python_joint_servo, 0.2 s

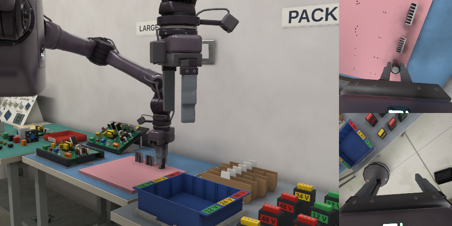R joints -3 126 -1 114 -70 31 120, 389 -425 322, 0 0 -100, 0 -100 0, 110. L joints 75 40 -102 78 -66 -7 82, 514 240 29, 0 0 -100, 72 70 0, 24. Torso joints 807. Base. Camera 230 -999 409, 24 96 -16, 97 -24 0
right.servo_j([-0.055, 2.202, -0.011, 1.987, -1.215, 0.538, 2.101])
right.gripper.move(0.110)
left.servo_j([1.317, 0.693, -1.789, 1.358, -1.156, -0.117, 1.432])
left.gripper.move(0.024)
torso.move(0.807)
base.move(0.000, 0.000, 0.000)

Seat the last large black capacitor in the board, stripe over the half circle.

right.servo_j([-0.053, 2.202, -0.012, 1.989, -1.215, 0.538, 2.102])
left.servo_j([1.342, 0.731, -1.771, 1.414, -1.185, -0.120, 1.448])
left.gripper.move(0.018)
